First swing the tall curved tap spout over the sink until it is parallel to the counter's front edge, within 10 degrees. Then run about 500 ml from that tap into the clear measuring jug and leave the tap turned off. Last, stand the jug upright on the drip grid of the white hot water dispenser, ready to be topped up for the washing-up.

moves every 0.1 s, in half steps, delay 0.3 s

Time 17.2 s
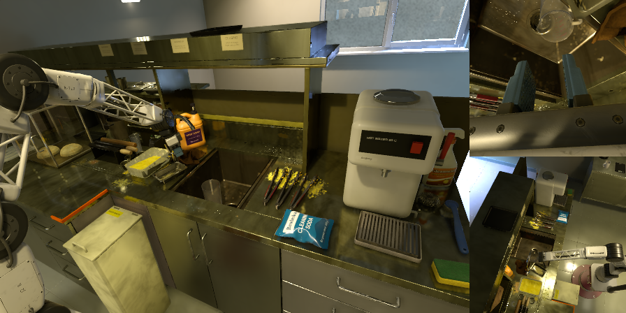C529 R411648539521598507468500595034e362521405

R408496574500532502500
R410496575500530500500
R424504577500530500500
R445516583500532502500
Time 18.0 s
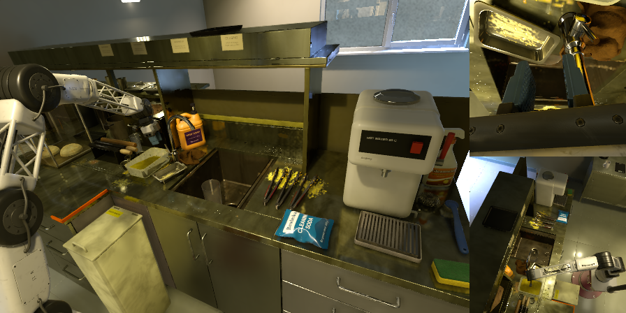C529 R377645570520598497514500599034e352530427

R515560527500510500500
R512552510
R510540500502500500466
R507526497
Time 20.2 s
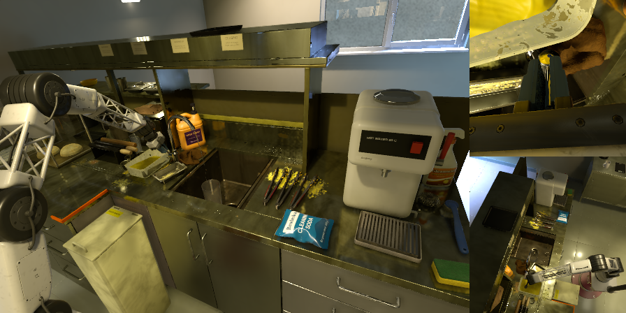C529 R380666580535590525528465589009e351537436

R499504494520498490500
hold
hold
R500500498
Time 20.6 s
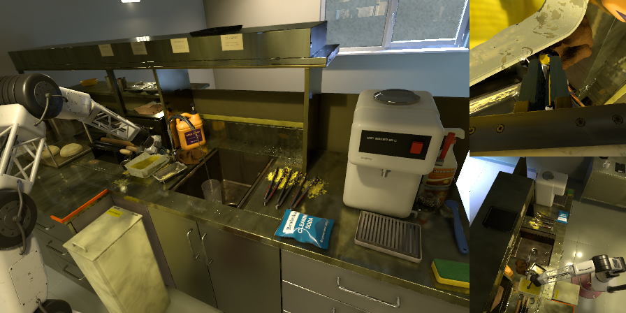C529 R379667579544579543522444580009e348537431

hold
hold
hold
R500500498502500500500
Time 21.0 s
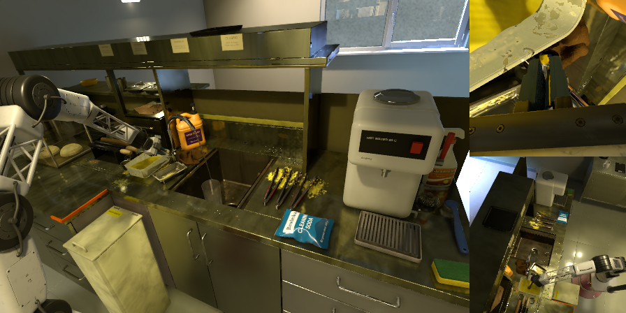C529 R379667579546576546521440578009e348537429

hold
hold
hold
hold
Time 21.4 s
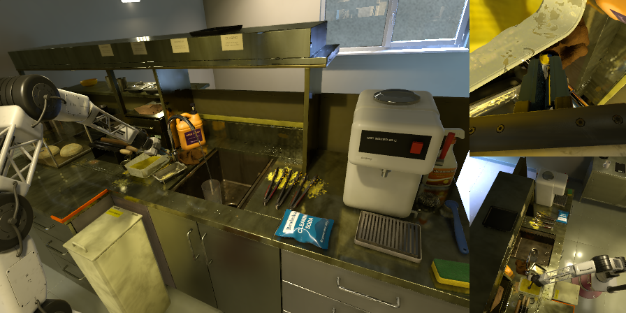C529 R379667578546576547520440577009e348537429

hold
hold
hold
hold
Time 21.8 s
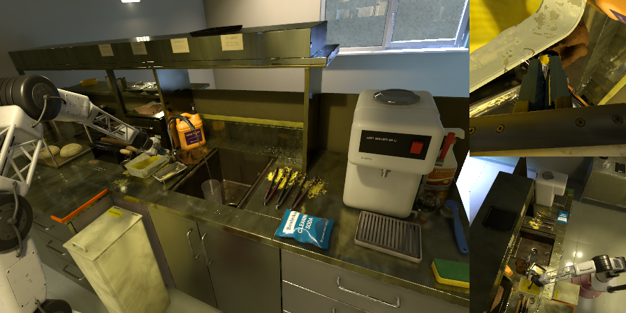C529 R379667578546576547520440577009e348537429

hold
hold
hold
hold
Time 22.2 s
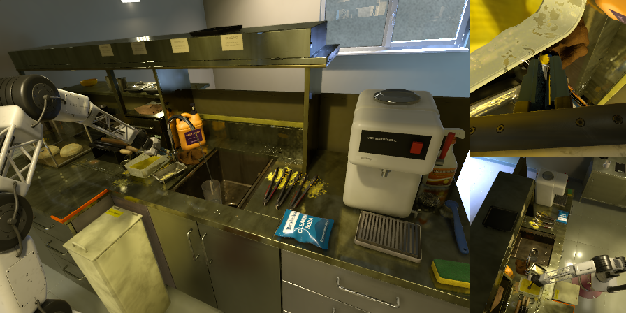C529 R379667578546576547520440577009e348537429

hold
hold
hold
hold
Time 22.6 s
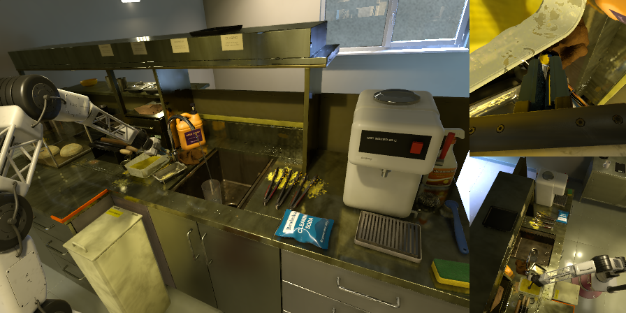C529 R379667578546576547520440577009e348537429

hold
hold
hold
hold
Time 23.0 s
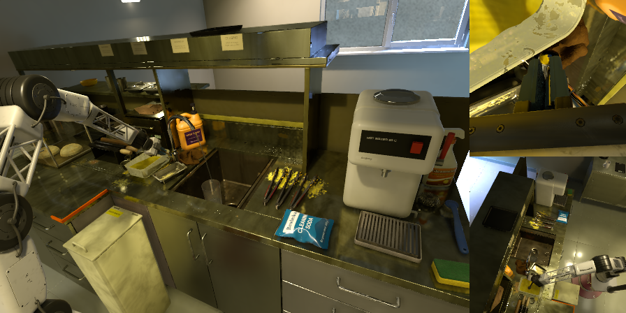C529 R379667578546576547520440577009e348537429

hold
hold
hold
R500498498500500500500
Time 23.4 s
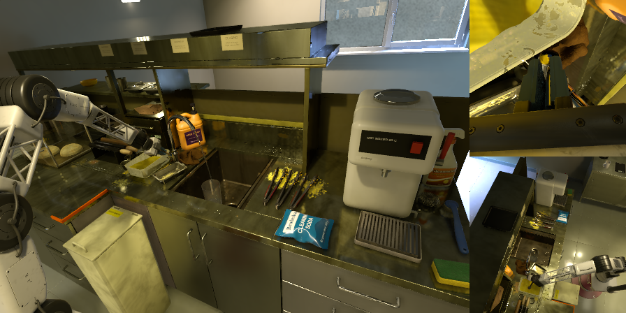C529 R379667578546576547520440577009e348537429

hold
hold
hold
hold
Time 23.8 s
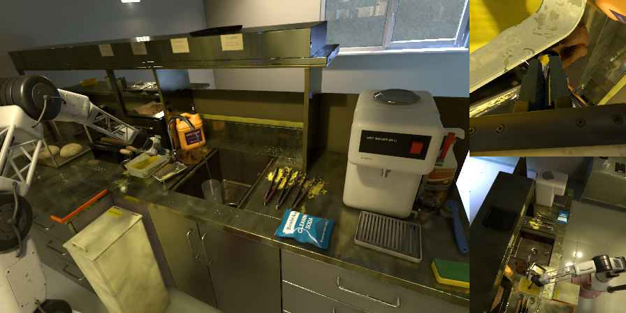C529 R379667578546576547520440577009e348537429

hold
hold
hold
hold
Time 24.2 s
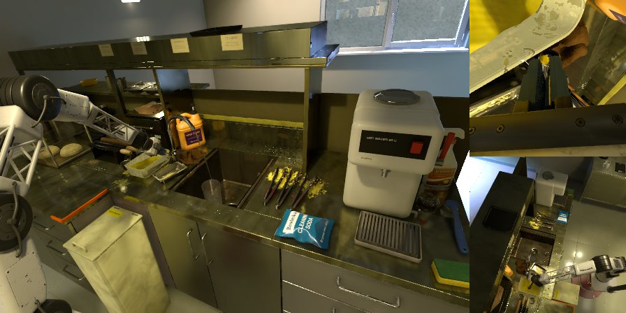C529 R379667578546575547520439577009e348537429

hold
hold
hold
hold
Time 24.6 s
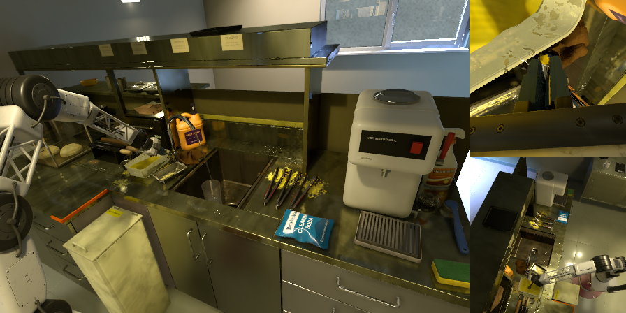C529 R379667578545575547520439577009e348537429

hold
hold
hold
hold
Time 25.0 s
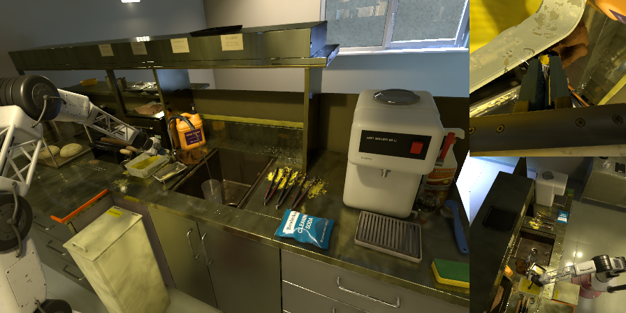C529 R379667578545575547520439577009e348537429

hold
hold
hold
hold
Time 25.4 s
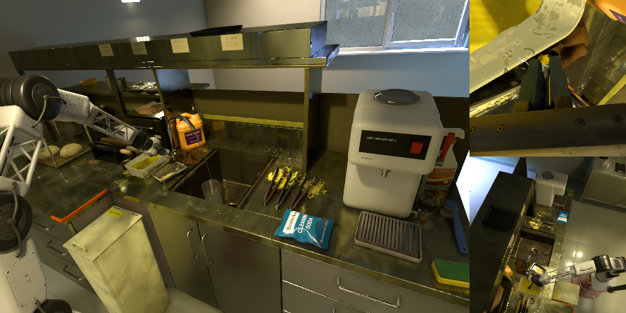C529 R379667578545575547520439577009e348537429

hold
hold
hold
hold
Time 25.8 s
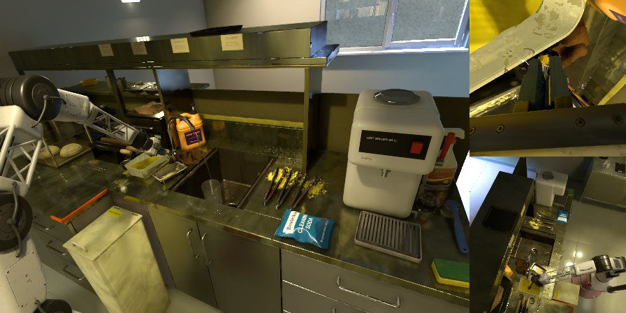C529 R379667578545575547520439577009e348537429

hold
hold
hold
hold
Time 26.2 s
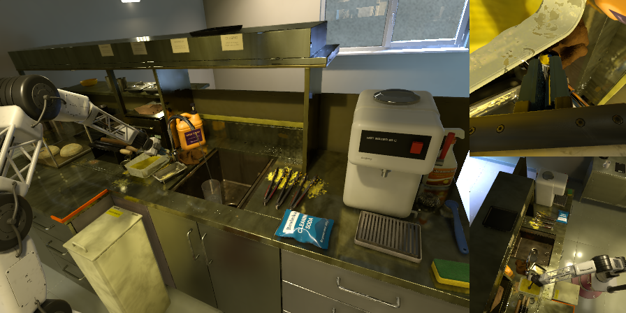C529 R379667578545575547520439577009e348537429

hold
hold
hold
hold
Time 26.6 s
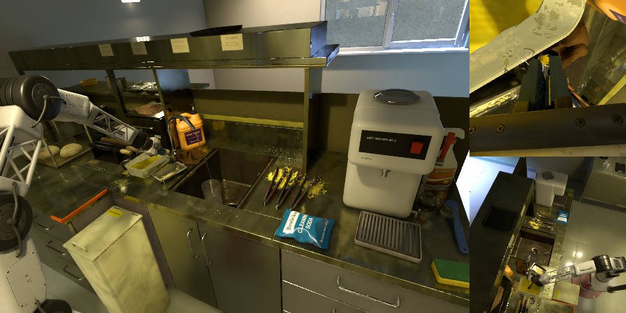C529 R379667578545575547520439577009e348537429

hold
hold
R502498500493500503500
R504496503486500508500
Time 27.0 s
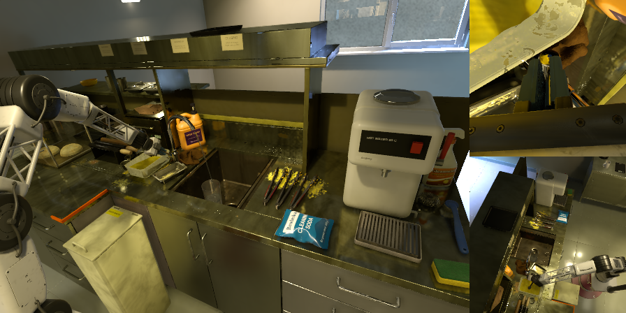C529 R379667578545575547520439577009e348537429

R505494505475500512500
R507494507471500515500
R507494507469502514500
R507494507468502516500
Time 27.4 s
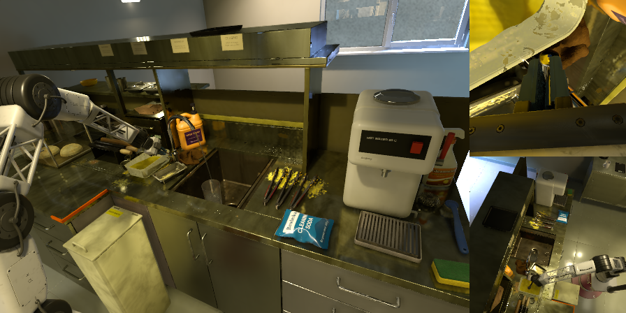C529 R379667579544578544521443579009e348537430

R506494509466502516500
R508496510466502516500
R508496510467502514500
R508498510467502514500
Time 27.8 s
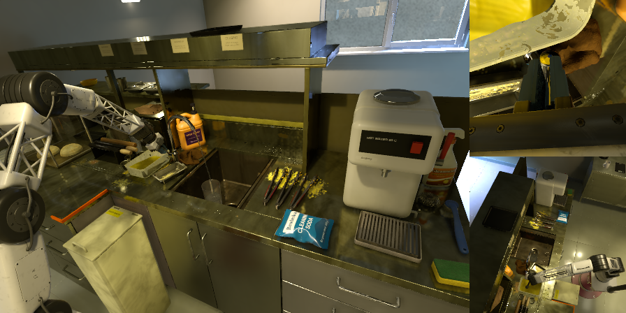C529 R380666580534590526526464590009e351537436

R506498509467502514500
R506498509469502514500
R506500509473502511500
R505500507480500508500
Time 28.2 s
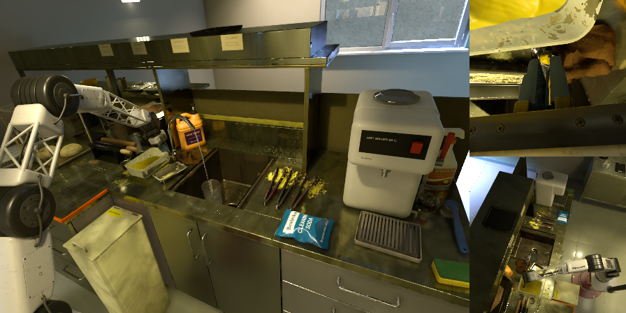C529 R381665582523597504529489595009e354541444

R505500507478500510500
hold
hold
R506500509482504509524
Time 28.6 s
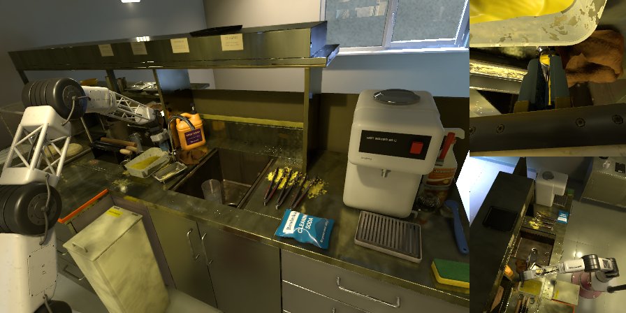C529 R381665583517598493528502596010e355544448

hold
hold
hold
hold
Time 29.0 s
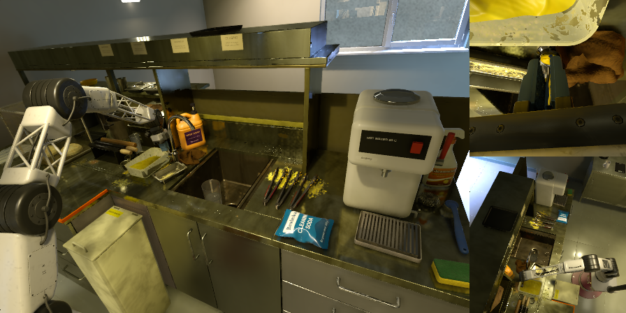C529 R381665583517598492528503596010e355545449

hold
R498498498
R498490500
R498478502
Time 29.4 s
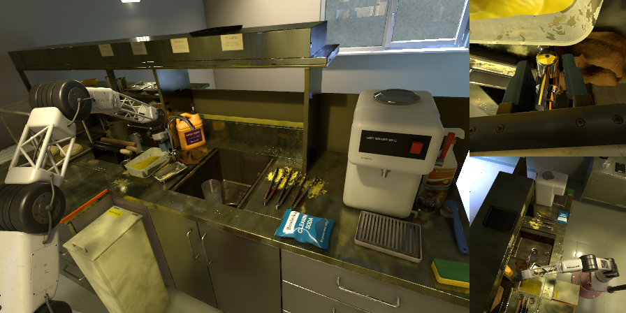C529 R382665584514598486529509595034e357547452

R494462501500498500500
R489448494500494498500
R484438477505488497500
R482436458509480496500
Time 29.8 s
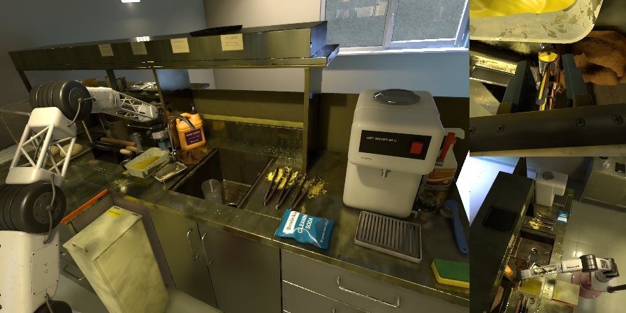C529 R382663584513598485529511595034e357547452

R484440436511470496500
R493454421511462496500
R516466417509458496500
R540478420507456497500
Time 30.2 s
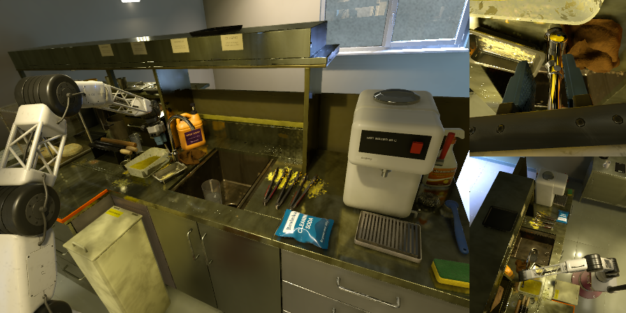C529 R379650579516598489521507598034e354539442

R563494425502452498500
R579502428500450500500
R587506429500450500500
R586506431500450500500
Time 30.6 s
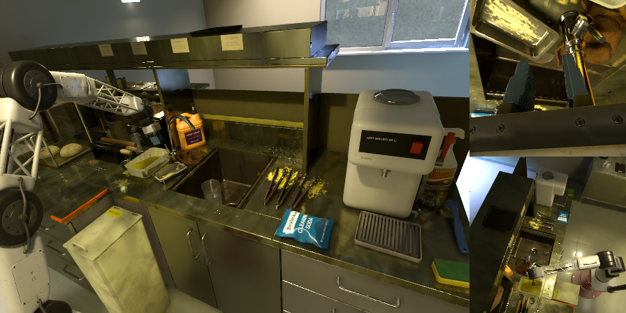C529 R382643562520598502491500600034e353527422

R585516437500450500500
R586526445500450498513
R584542457502450498500
R583558471502450498500
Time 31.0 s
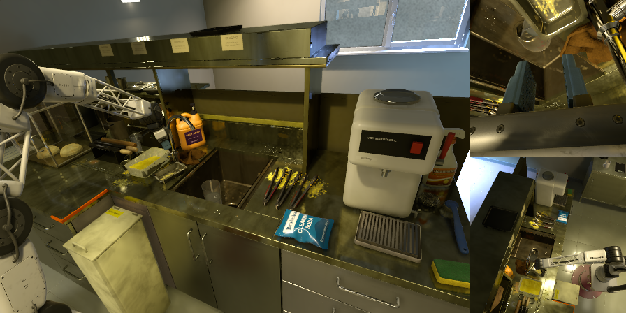C529 R399644547518598510455500589034e358521408

R581572479503450496500
R580580485505450497500
R580582487505450497500
R580582489505452497500
